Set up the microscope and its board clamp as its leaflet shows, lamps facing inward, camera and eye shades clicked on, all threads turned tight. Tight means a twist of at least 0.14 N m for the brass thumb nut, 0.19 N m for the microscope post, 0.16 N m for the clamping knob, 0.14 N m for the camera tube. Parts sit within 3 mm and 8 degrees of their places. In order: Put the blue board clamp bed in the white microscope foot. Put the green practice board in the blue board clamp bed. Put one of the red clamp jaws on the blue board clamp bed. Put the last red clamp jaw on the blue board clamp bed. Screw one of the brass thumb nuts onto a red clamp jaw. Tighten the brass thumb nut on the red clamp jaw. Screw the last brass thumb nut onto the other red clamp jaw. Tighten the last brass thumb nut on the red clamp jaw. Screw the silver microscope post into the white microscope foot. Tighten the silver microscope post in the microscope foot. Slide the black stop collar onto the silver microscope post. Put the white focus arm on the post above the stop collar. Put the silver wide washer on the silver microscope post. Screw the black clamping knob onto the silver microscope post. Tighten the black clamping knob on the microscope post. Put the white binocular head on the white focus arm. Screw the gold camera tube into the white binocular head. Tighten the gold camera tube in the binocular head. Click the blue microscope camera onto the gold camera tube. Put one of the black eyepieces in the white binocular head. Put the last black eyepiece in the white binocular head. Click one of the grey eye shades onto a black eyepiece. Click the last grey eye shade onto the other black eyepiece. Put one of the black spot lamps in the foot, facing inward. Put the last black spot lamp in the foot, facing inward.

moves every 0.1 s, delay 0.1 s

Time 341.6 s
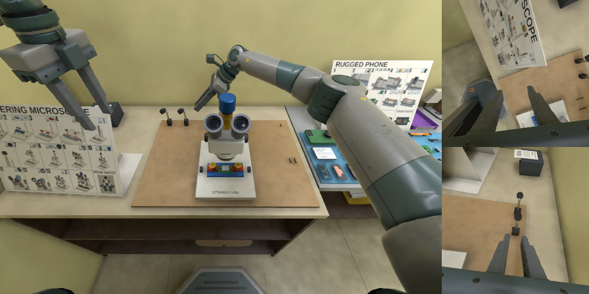C548 R471615407434575500501501600024e568561338 L427569331500600500522500598053e356522290 E500548

hold
hold
hold
hold
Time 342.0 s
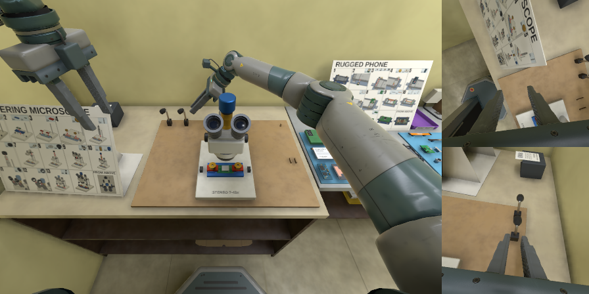C548 R469617408433574500500500600024e565563338 L427569332500600500522500598053e356522290 E500548

R501499499
hold
hold
R502498499 L502499499
R503498499 L503499499
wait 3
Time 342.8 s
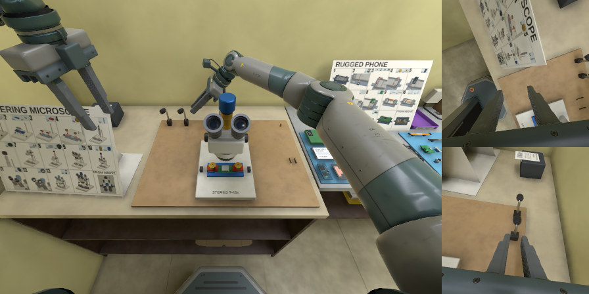C548 R470617408433574500500500600024e565563338 L427569332500600500522500598053e356522290 E500548

hold
R493506498
R486514498
R478523498
R476526499
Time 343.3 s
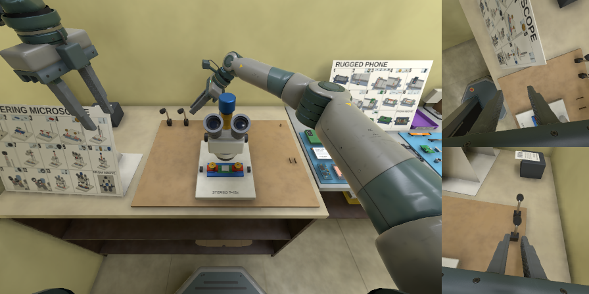C548 R467619408433574500500500600024e561565338 L427569332500600500522500598053e356522290 E500548

R477525498
R482520498
R489512498
hold
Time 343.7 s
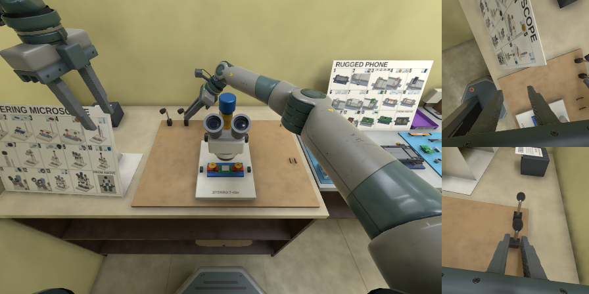C548 R460627408433574500500500600024e554569337 L427569332500600500522500598053e356522290 E500548

hold
hold
hold
hold
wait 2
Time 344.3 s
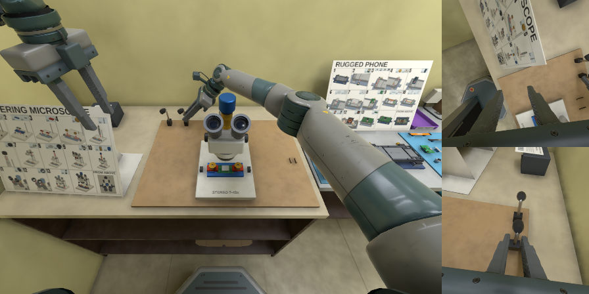C548 R459628407433574500500500600024e553569337 L427569332500600500522500598053e356522290 E500548

hold
hold
R501499498500500500476
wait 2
R501497498
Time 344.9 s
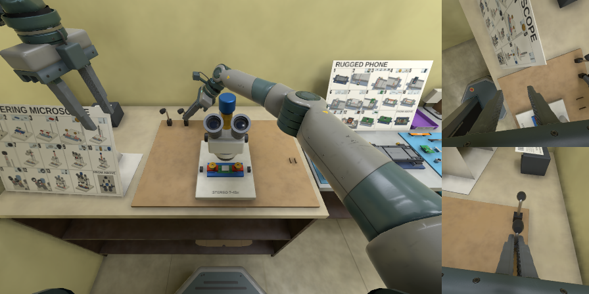C548 R459628407433575500500500600007e553569337 L427569332500600500522500598053e356522290 E500548

R501486498
R503473499
R512461504
R525458511
R541464520
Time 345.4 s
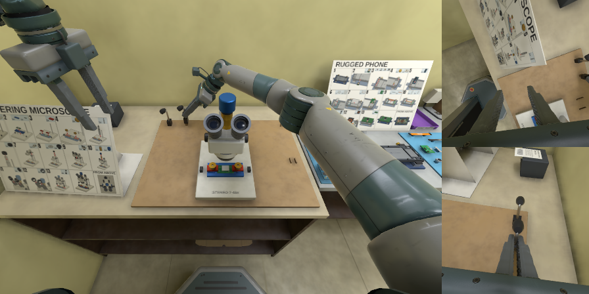C548 R461621408433575500500500600007e556564338 L427569332500600500522500598053e356522290 E500548

R553475525
R561483526
R566488523
R569489511
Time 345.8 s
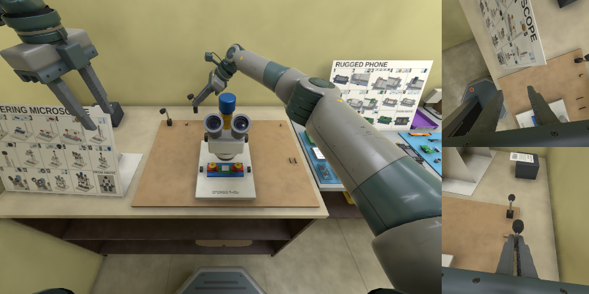C548 R476613416433574500500500600007e559560339 L427569332500600500522500598053e356522290 E500548

R569491498
R565493481
R560495468
R555497457
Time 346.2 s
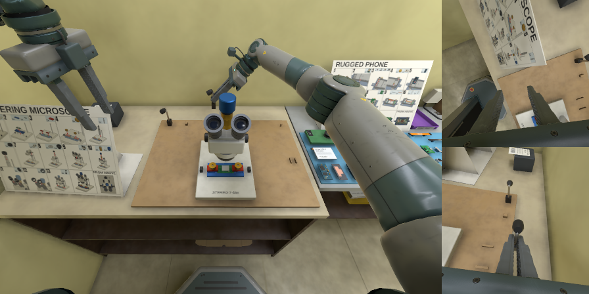C548 R497611416434575501501500600007e581560337 L427569331500600500522500598053e356522290 E500548

R551498451e583502475
R550499447
R550499445
R550499445
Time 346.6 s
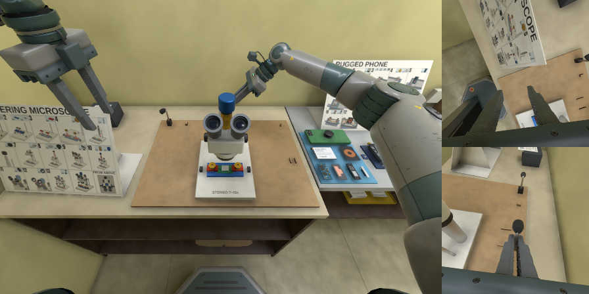C548 R513610402434575501501499600007e607560328 L427569332500600500522500598053e356522290 E500548

R550499445
R550500444
R548499444
R542499441
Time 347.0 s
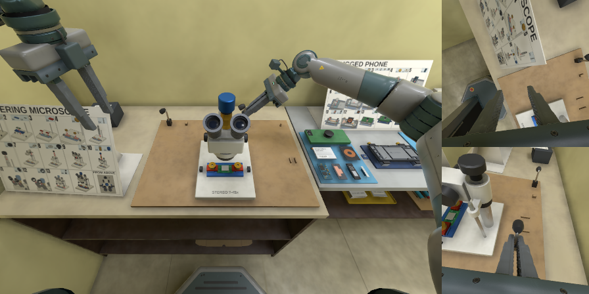C548 R528610385433575501501499600007e628561315 L427569332500600500522500598053e356522290 E500548

R533499437
R517499432e540496460
R502499430
R485499431 L500499499
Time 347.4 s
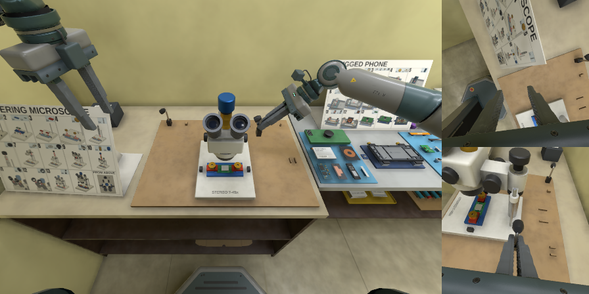C548 R538610366433575501501499600007e642560302 L427569332500600500521500598053e355522290 E500548

R474499433
R469502439
R469505445
R476512458
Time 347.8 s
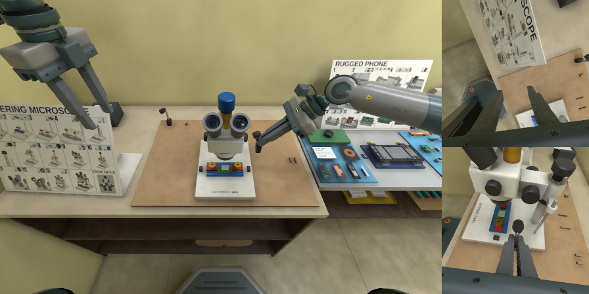C548 R531610346434575501501500600007e645559297 L427568332500600500522500598053e356522291 E500548

R484518472
R491516485
hold
hold
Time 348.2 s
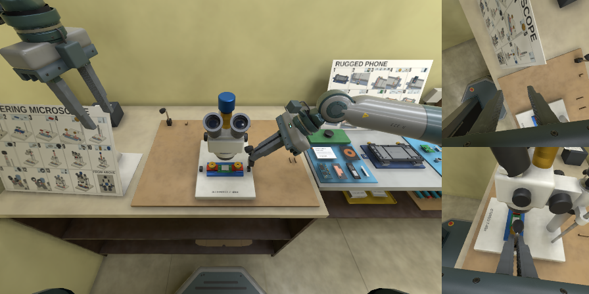C548 R525615338433575500500500600007e645561297 L427568332500600500522500598053e356522291 E500548

R500501498
hold
hold
R500499499
hold
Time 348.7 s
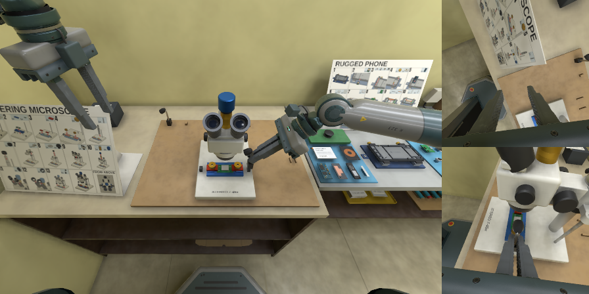C548 R525616337433575500500500600007e645562297 L427568332500600500522500598053e356522291 E500548

hold
R499499500
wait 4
R500500499
R500502499500499500500
R500504500
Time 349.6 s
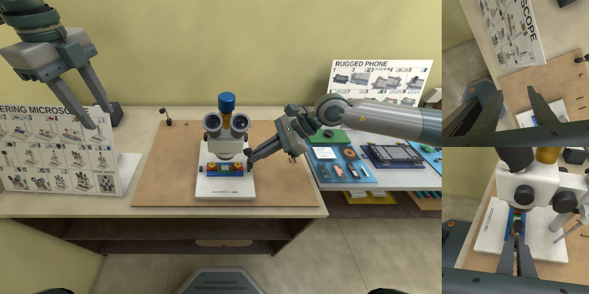C548 R525616338433575500500500600007e645562298 L427568332500600500522500598053e356522291 E500548

R500506500
R500506499
R500507499e499501501
R500507499
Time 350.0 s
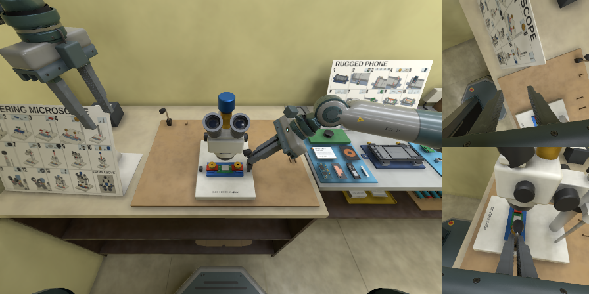C548 R525618338433575499499500600007e645563298 L427568332500600500522500598053e356522291 E500548

R500507499
R500507499
R500507499
R500507499
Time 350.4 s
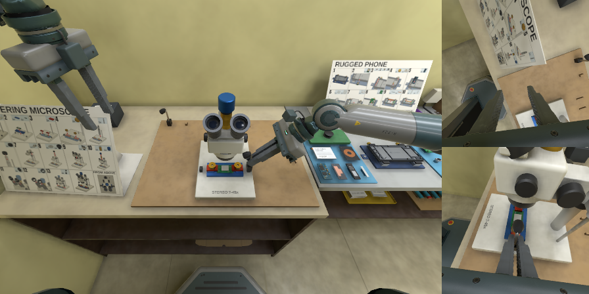C548 R525621338433575499499501600007e644564298 L427569332500600500522500598053e356522291 E500548

R500507499
R500506499
hold
hold
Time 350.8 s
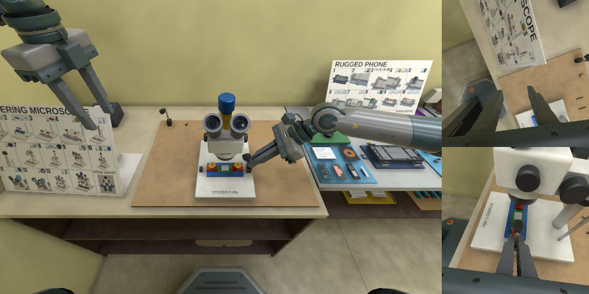C548 R525623338433574500499500600007e644565298 L427569332500600500522500598053e356522291 E500548

R500503499500500500500
hold
hold
R500501499500500500510 L504506509501502503471
R501498499500500500508 L507514520502505506500
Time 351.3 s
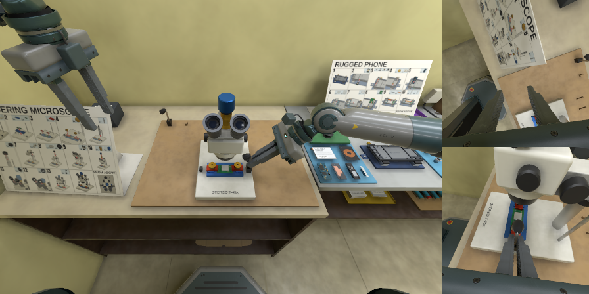C548 R525623338433574499499500600016e645565298 L428570333499600500522500597032e356522291 E500548

R508490499 L512524534503508511500
R518478499500500499500 L516530544504511514500
R531467499500500496500 L518534550505513515500
R541458498501500491500 L519536554506514516500e544504547
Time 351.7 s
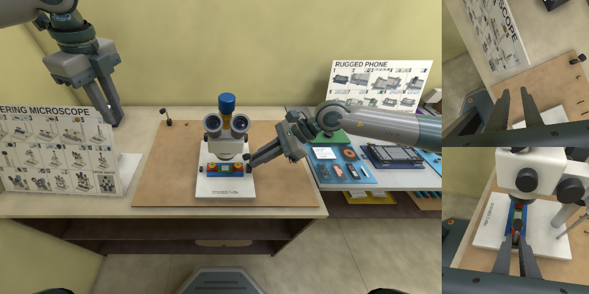C548 R529618338434575499500500600015e647562295 L431578344487599504531500595024e365523303 E500548

R547453496501500486500 L519537556507514516500e546506545
R551450494500500481500 L519538557508514516500e548508543
R553450492500500478500 L519538557509514516500e547512540
R554449491500500476500 L519537558510514516500e547514537
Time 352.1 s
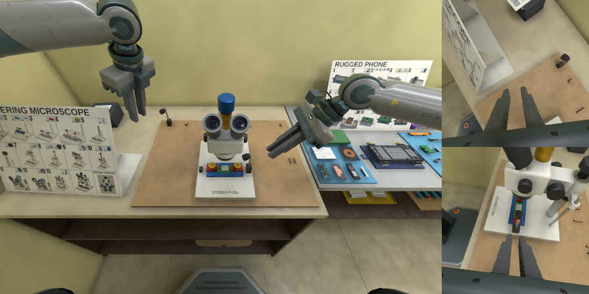C548 R546602336450586500500500600015e651551290 L438591364470594515547501588024e379525316 E500548

R555449491500499476500 L520537559511515515500e547515534
R555448491500500476500 L520537559511515515500
R556447491500500476500 L520536559512515515500
R555447491500500476500e495463498 L520536558512514514500
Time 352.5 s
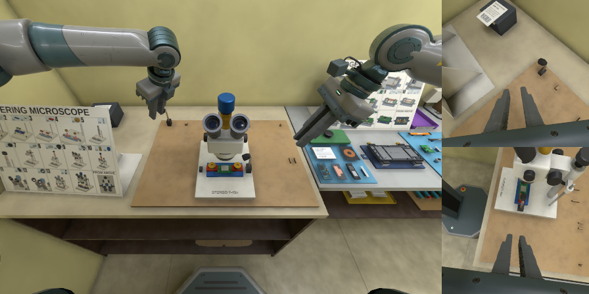C548 R563586334472596501500499600015e651540287 L444603383459586530560501580024e394530326 E500548

R552450491499500477500e494465499 L517534555512514513500
R547454491499500479500 L512533549511513511500
R539461493499500482500 L503529539509510509500
R530469494500500485500 L497524529507508506500
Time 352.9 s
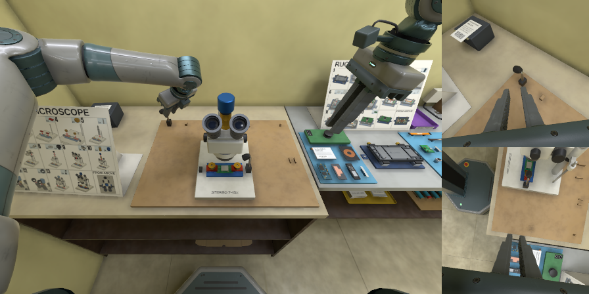C548 R577574331491600500500500600015e650530286 L448612396454578542568501573024e405536332 E500548

R519479496 L495516517505505504500
R510489497500500494500
R504495498
L499500500
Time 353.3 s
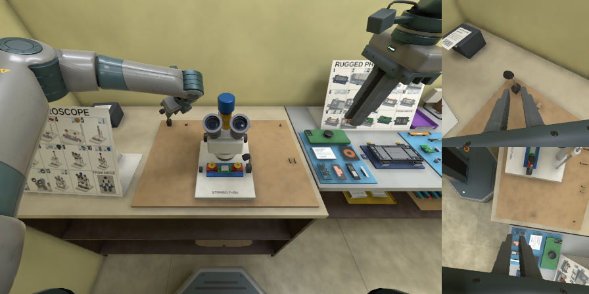C548 R582569331499600500499500600015e649527286 L447616401453574547571501570024e406539333 E500548

hold
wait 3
R498499499 L498499499
L497500499
hold
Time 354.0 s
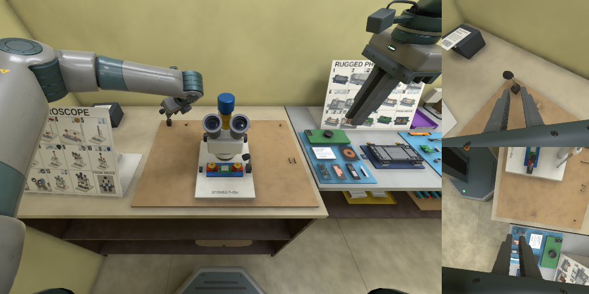C548 R582569331500600500499500600015e649527286 L447617401453574548571500570024e406539333 E500548

hold
L498499499
hold
hold
hold
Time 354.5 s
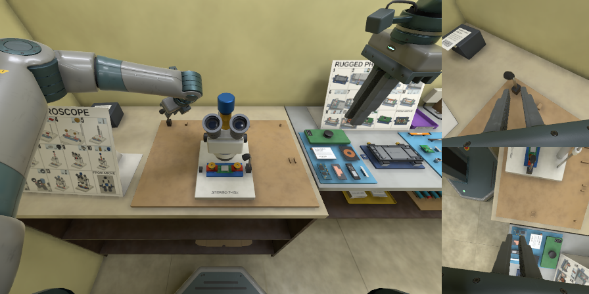C548 R582569331500600500499500600015e649527286 L446617401453574548571500570024e405539333 E500548

L494507505
L488515510500499499500
L483524515
L481526517
L483525516
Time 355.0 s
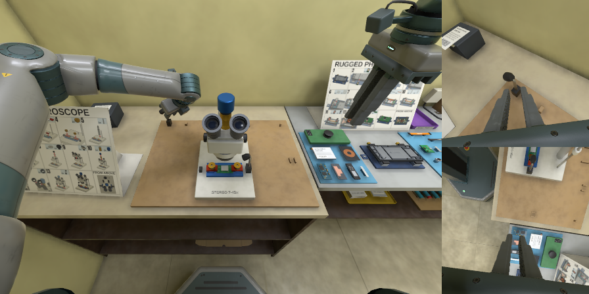C548 R582569331500600500499500600015e649527286 L443621404453575547571500571024e404543333 E500548

L485520513
R499499498 L490513508
hold
hold
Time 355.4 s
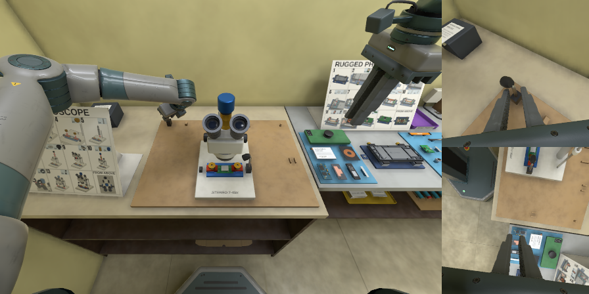C548 R582569331500600500499500600015e649527286 L439628408453575547571500571024e404547333 E500548

hold
hold
L499499499500500500476
hold
hold
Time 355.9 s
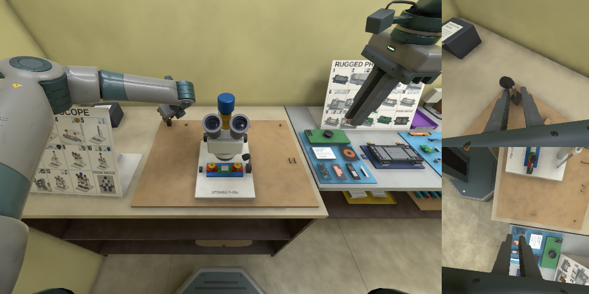C548 R582569331500600500499500600015e649527286 L439628409453575547571500571007e404547333 E500548

L499497499
L499486499e502490500
L499474498500498500500
L500465493500488500500
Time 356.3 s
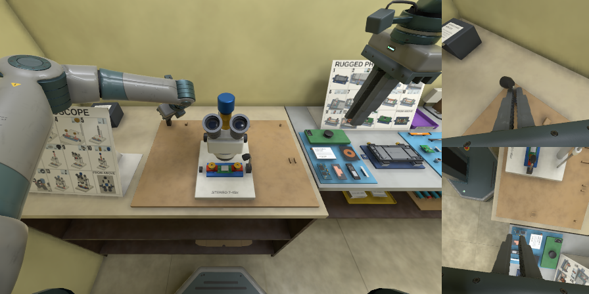C548 R582569331500600500499500600015e649527286 L439624408453575547570500571006e404545333 E500548

L501464486500477500500
L506470477500466500500
L510478470500461500500e545498513
L513485464500458501500e551493512
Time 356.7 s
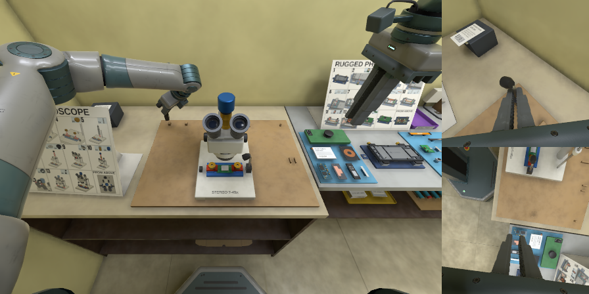C548 R582569331500600500499500600015e649527286 L440615402440575528542500591006e412541335 E500548

L515489460500457501500e553488510
L516491459500457501500e552484507
L518491458500457500500e548488506
L519492458500457500500e543491504
